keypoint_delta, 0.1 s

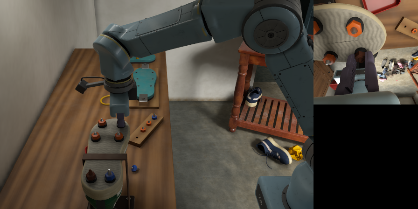R -88 475 658, 0 100 0, -12 0 99, 16. Camera 681, 0 55 83, 100 -1 0

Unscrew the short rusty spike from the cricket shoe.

R499500500500500516502500485
